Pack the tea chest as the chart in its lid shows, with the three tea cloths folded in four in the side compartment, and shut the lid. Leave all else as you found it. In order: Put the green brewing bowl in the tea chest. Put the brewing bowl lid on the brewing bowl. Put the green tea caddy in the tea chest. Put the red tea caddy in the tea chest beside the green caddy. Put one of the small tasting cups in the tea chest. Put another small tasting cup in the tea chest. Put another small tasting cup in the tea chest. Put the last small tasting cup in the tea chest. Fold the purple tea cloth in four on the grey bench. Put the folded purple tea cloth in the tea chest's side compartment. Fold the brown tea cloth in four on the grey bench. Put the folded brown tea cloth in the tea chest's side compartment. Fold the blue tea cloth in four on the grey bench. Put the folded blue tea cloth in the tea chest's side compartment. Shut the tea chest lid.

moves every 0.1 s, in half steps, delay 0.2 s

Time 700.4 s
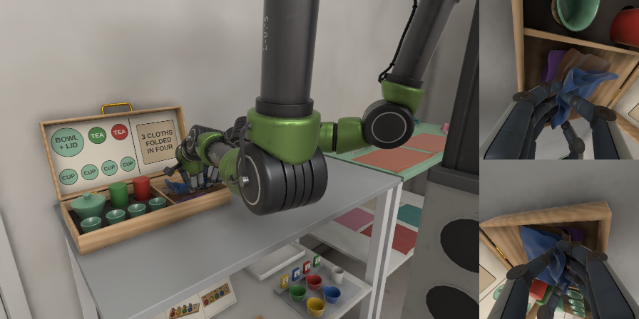C519 R473596468460590515549535420000t500491646i512505647m488507648e585539418 L462595457490591539434464566000t500510644i512497646m488498646e515541345

Rm500479489 Li500517491
Rt500517490i500489493m500487492 Lt500487494i500509495m500508495
Rt500500497i500504498m500502497 Lt500501499i500493499m500493499
Rt500488499i500514499m500512498 Lt500511501i500483500m500482500
Rt500485500i500516500m500514499 Lt500513502i500481500m500481501
Rt500485501i500515501m500514501 Lt500513502m500484501
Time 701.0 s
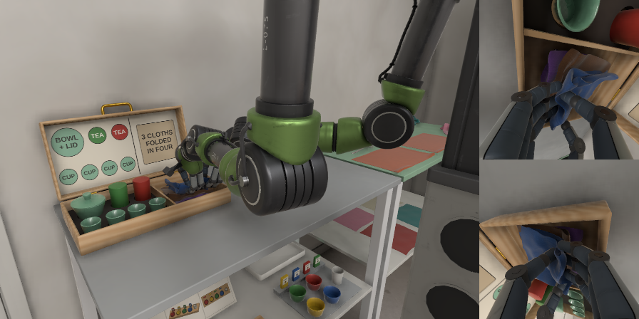C519 R473596468460590515549535420000t500491645i512508646m488509646e585539418 L462595457490591539434464566000t500510643i512495646m488495645e516541345

Rt500493501i500507501m500507501 Lt500505501i500493501m500493501
Rt500499500i500502500m500502500
Rt500501500i500499500m500499500
hold
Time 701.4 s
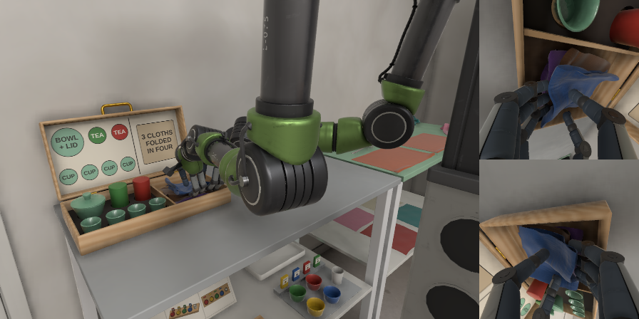C519 R473596468460590515549535420027t500477645i512521646m488521646e585539418 L462595457490591539434464566027t500523645i512478647m488478647e516541345

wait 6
R509494497t500495500i500505500m500505500 L503494495t500505500i500495500m500495500
R515490495 L505490489
R520484494 L505486484
R520482494 L506484483
R519480496i500502500m500501500 L504480486
R520478499 L503478488
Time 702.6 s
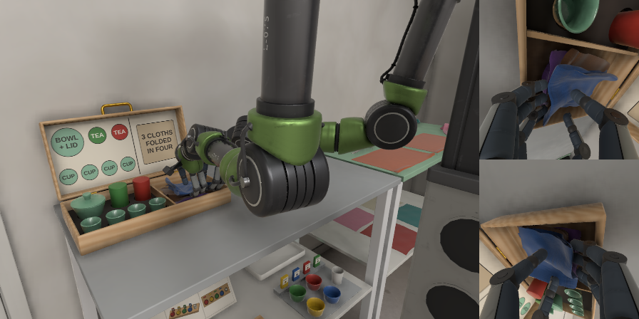C519 R475595468460590515549535420035t500473645i512525646m488525646e587540418 L463594456490591540434464566036t500527645i512474647m488474647e516541344

R518476502 L501476491
R516476501 L499478490
R516476501 L499478490
R516478501 L500476488
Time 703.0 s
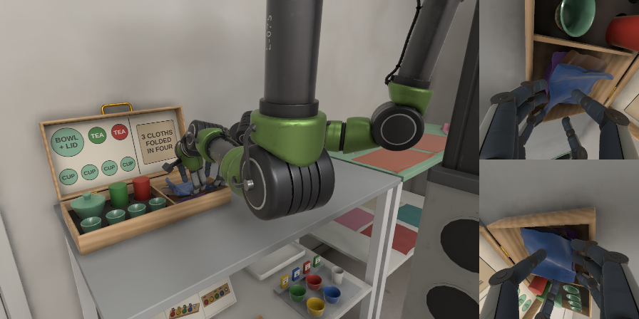C519 R478591468460590515549535420037t500472645i512527646m488526646e590540417 L463591454490591540434464566037t500528645i512473647m488474647e517541342

R518476502 L500476488
R515476503 L499476490
R514476504 L497476491
R513476506 L495474492
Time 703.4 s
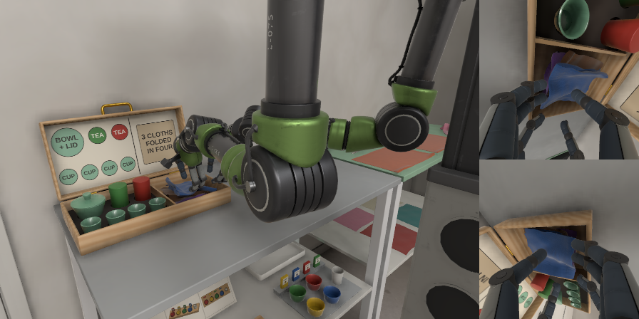C519 R480588468460590515549535420037t500472645i512527646m488526646e592540416 L463587453490591540434464566037t500528645i512473647m488474647e518541341

R513476506 L495474492
R514474504 L495474492
R514476504 L495474492
R514476504 L495474492
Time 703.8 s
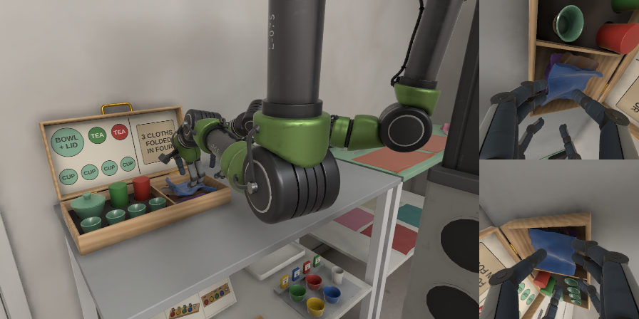C519 R482584469460590515549535420037t500472645i512527646m488526646e594541416 L462583451490591539434464566037t500528645i512473647m488474647e518541340

R513476506502500501500 L493474493
R513474509 L493474493500498500500
R512476508 L490474493
R512476508 L490474493
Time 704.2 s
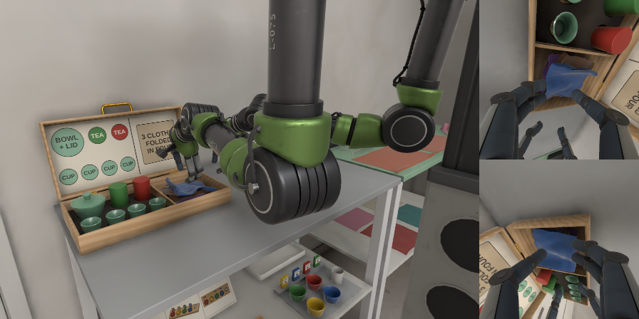C519 R484580470460590515549535420037t500472645i512527646m488526646e595541415 L461579450490591540434464566037t500528645i512473647m488474647e518541340

R512476508 L490476493
R512478508 L492476495
R509482504 L494482494
hold
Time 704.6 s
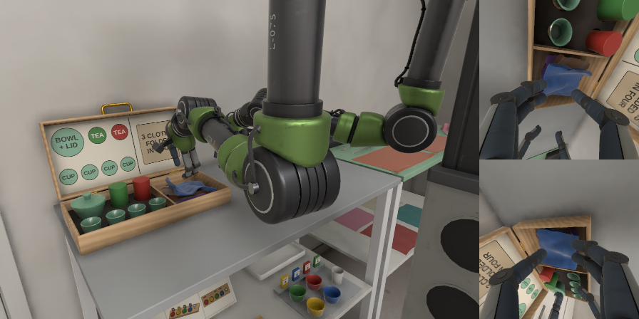C519 R486577472459590515549535420037t500472645i512527646m488526646e596541415 L459576449489591539433464565037t500528645i512473647m488474647e518541341

hold
R503498499 L501498498
hold
hold
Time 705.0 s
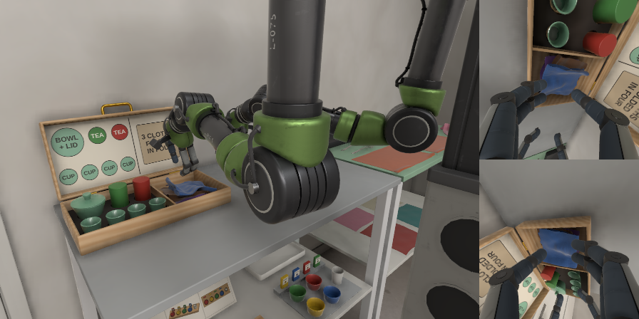C519 R487575472459590515549535420037t500472645i512527646m488526646e596541415 L458574449489591539433464565037t500528645i512473647m488474647e518541341

R513494502500502500500t500491500i500508500m500509500 L493484503504486501500t500495500i500506500m500505500
R524490504499502497500t500483500i500517500m500517500 L484470506508472498500
R534486506499504497500t500476500i500524500m500525500 L477456509513460499500m500505500
R536486507499504494500t500473500i500528500m500528500 L476452508513454499500t500495500i500505500m500505500
R536486507t500473500i500524500m500524500 L474452507513454499500t500495499i500505499m500504499
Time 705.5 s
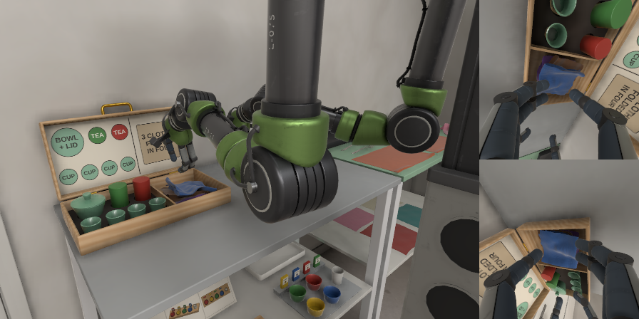C519 R489574473460590515548535420057t500462646i512536647m488536647e597541415 L456571450486590541428463558029t500524645i512478647m488477647e518541341

R536486507499504494500t500476500i500522500m500522500 L473452509513454499500t500497500i500502500m500503500
R539486506 L472450510514454500500t500495499i500505499m500504499
R539486506501504496500t500491500i500510500m500510500 L472452510514452500500t500500501i500499500m500501500
R537486505501502496500t500497499i500506499m500505499 L474452511516454498500i500499500
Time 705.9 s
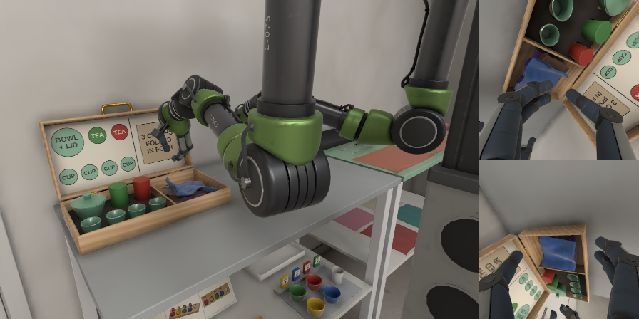C519 R494572474463591516548533419119t500430646i512566647m488566647e600541414 L452564451477588542415460536020t500519645i512482647m488481646e516541344

R537488505501502496500 L475456510518456495500
R534488506501502496500i500501500 L475460510521458490500t500501500
R534490506m500501500 L473464509525460487500m500499500
R533490505501502496500 L472466510528462487500
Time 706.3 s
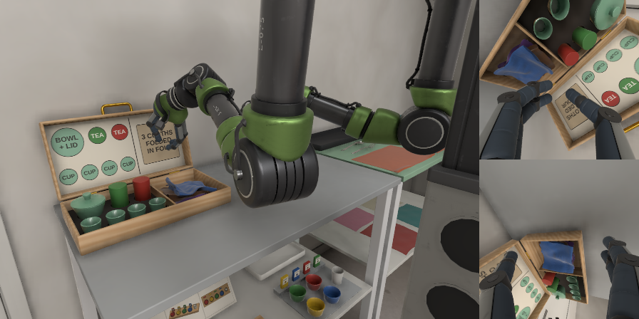C519 R500570475465592516547532418126t500425645i512574646m488573646e603541412 L447557453467584543409460509020t500519646i512482647m488482646e514541350

R532492502501502496500 L473470509528464487500
R531490504501504496500 L473470509528464487500
R533492505 L475470510529464485500
R533490505501502496500 L474470511529464485500
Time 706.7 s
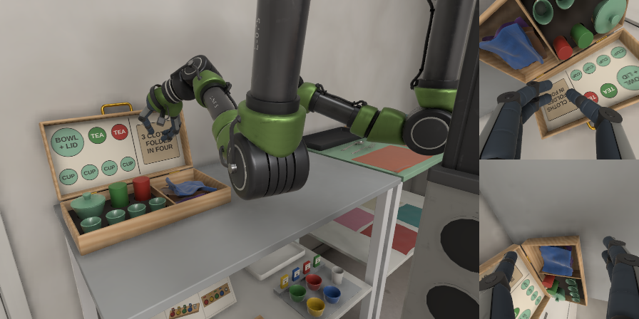C519 R505569476467593517547531417126t500425645i512574647m488574646e605541411 L442551455464580548407467484021t500519645i512481647m488482646e511540355

R534492503501502496500 L474468511529464485500
R532492502501502496500 L475470510529464485500
R532492502 L475468510529464485500
R532492502499502497500 L475470510529464485500
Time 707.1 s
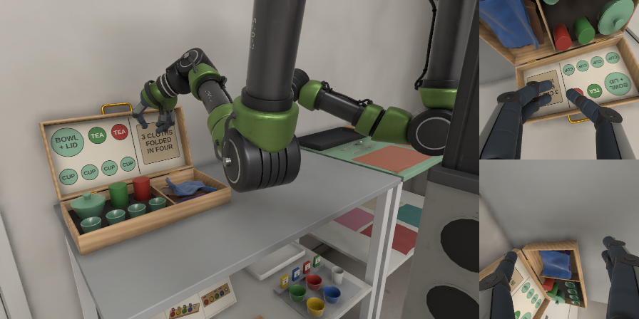C519 R511568477470594517546530417126t500425645i512574647m488574647e608541410 L438546457460575553410479461021t500519645i512481647m488482646e509539360

R534492503501502496500 L474470511529464485500
R532492502501504496500 L474472511528466482500
R532494502 L475474513529466481500
R529494502499504497500 L474476514529468478500
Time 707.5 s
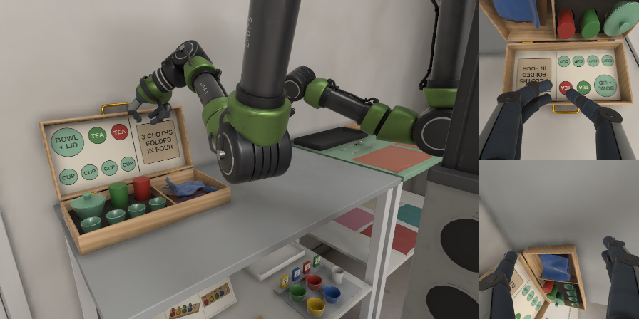C519 R516567478472594518546529416126t500425645i512574647m488574647e610540407 L433541460455569557420497440021t500519645i512481647m488482646e506537367

R529494502 L474478514529470478500
R531494501501502496500 L474480514530470476500
R531494501501502496500 L476480515531470477500
R529492500501504496500 L476480515531470477500
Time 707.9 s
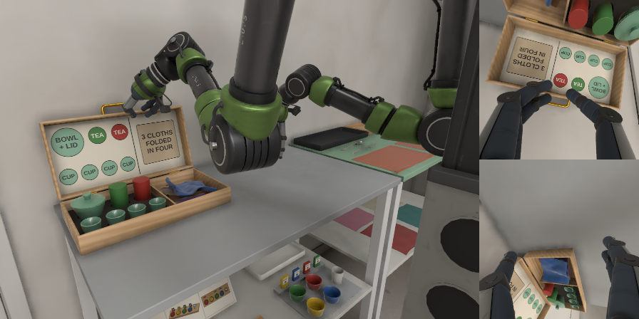C519 R520566478473595518545529415126t500425645i512574647m488574647e612540406 L429538462453566559431514429021t500519645i512481647m488482646e503536371

R529494500499504497500 L476480515530472476500
R529494500499504497500 L476478515531472475500
R531494501 L476480515531472475500
R531494501499504497500 L475480517532470476500
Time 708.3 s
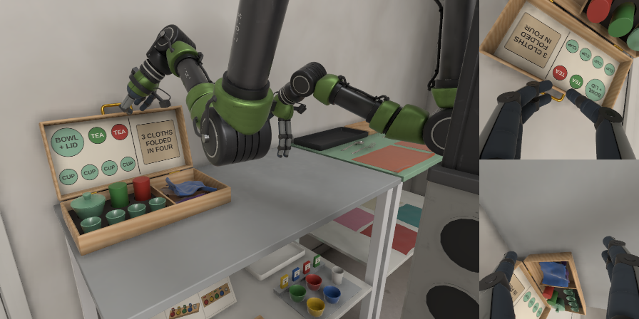C519 R525565478475595518544528415126t500425645i512574647m488574647e614540405 L425535465451561562446535423021t500519645i512481647m488482646e499534375

R531494501 L475480517530470476500
R529494500501504496500 L476480518530472476500
R529494500 L477482516528472475500
R529496500501504496500 L478484519527472472500
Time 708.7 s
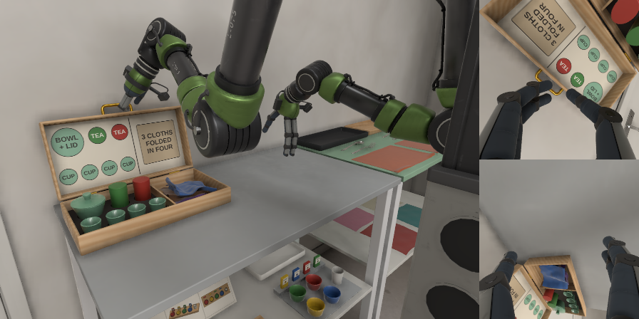C519 R530564479477596518543527414126t500425645i512574647m488574647e616540403 L421532468449557564465554424021t500519645i512481647m488482646e495531379

R528496501 L480486520526472471500
R526496500499504497500 L480488523525472469500
R526494500499504497500 L479490525523474468500
R527496499501504496500 L479490525523474468500
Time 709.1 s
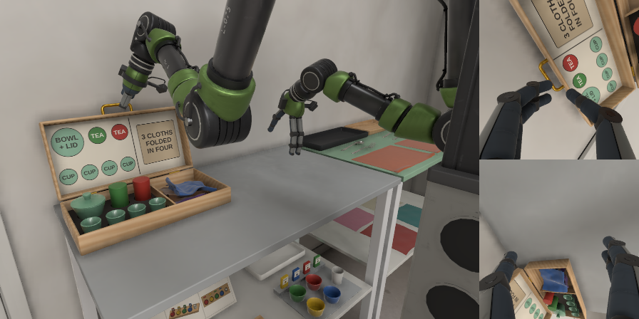C519 R534564479479596519542526413126t500425645i512574647m488574647e617539401 L417530471447555564486569429021t500519645i512481647m488482646e491528383

R527496499502504497500 L479490525523474468500
R527496499502504497500 L480490523523474468500
R526496500501504498500 L480490523523474468500
R526496500501504498500 L480490523523474468500
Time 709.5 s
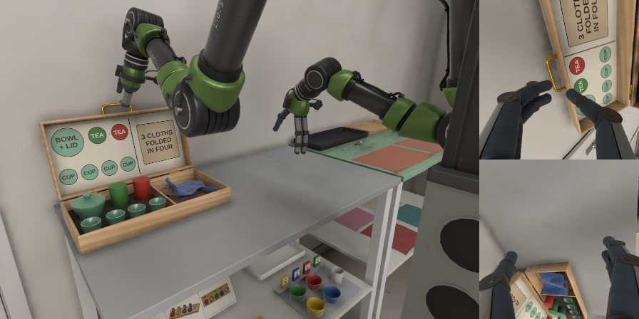C519 R538563479481596519540525412126t500425645i512574647m488574647e618539399 L413529476447556564509578438021t500519645i512481647m488482646e486524388

R526496500499504497500 L480490523523474468500
L486492515518480476500
L493494507
hold
